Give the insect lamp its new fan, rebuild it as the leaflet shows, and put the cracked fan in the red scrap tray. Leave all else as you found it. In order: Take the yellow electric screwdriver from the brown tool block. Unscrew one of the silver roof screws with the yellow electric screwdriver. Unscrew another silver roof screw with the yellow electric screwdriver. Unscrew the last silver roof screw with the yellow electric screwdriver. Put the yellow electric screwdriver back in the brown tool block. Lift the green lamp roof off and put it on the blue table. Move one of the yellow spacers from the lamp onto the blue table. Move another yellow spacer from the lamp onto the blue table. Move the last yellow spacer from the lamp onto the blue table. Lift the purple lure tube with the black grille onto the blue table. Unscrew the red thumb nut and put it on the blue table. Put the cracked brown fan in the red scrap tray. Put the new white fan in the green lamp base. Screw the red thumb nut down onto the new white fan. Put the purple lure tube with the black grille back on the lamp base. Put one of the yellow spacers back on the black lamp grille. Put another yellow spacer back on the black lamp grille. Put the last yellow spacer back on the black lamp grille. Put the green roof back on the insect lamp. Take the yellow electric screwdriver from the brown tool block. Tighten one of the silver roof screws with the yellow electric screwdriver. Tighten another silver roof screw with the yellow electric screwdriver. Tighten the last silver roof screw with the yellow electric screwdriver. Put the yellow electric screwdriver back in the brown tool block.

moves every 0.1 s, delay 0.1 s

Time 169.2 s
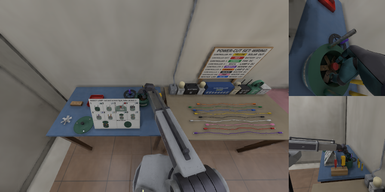C550 R499700413519598505425511565020t515520622i515575623m506536587r492531578l482532570e519643373

R499500501501553499500
R500500502502549499500t500502500i500497500
R501500502502531499500t500505500i500494500
R501500501501512499500t500505500i500494500
Rt500505500i500493500
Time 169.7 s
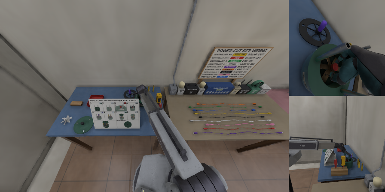C550 R499700414518598491490511599015t515523622i515570623m506536587r492531578l482532570e504643368

R500500500t500504500i501493499
Rt500504500i501494499
Rt500504500i500501500
Rt500505500i500503500
Rt500503499i500499500
Rt501507497i501493499m500499497r500499497l501500498
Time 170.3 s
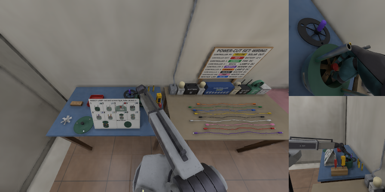C550 R498700413518598491491511599008t515529623i515567623m506536587r492531578l482532570e503643368

Rt501511496i501488498m500498496r500499496l502499496
Ri501490498m500498496r500499496
R500500500500496500500t501512496i501490498m500498496r500499496l502499496
R500500499500478500500m500498496r500499496l501499496
R501500498500459500500m500499496r500499496l501499496
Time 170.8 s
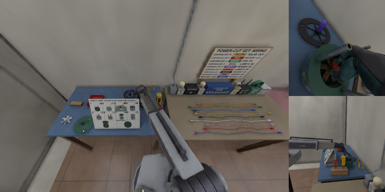C550 R498700414519598492489511599005t515530622i515565622m506534582r492530574l483531565e504643368

R501500499500450501500m501499496r500499496l501500496
R501500499499448501500t501511497i502489498m501499496r500499496
R501500499499447501500m500499496r500499496l501500498
R501501499499447501500m500499496r500499496l500500498
R502501499499447501500
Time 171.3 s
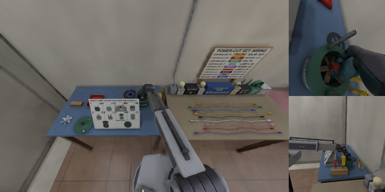C550 R498700413519598509417511555004t516530622i516565623m507532576r492529568l484530560e519643373

R502500499499447501500t500511497m500500497r500500497l500501499
R502500499499448501500
R502500500499448500500i501490498m500500497r499500497l500501499
R502500500498447500500
R502500500498447500500
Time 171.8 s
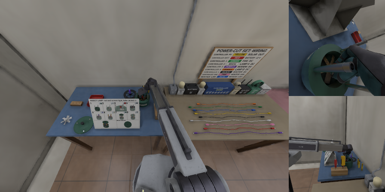C550 R498700413501598522412511455004t515530622i515565623m507532571r492528565l483531557e523643396

R503501501499447499500
R502500501499451499500
R501500501498469499500
R501500500
hold
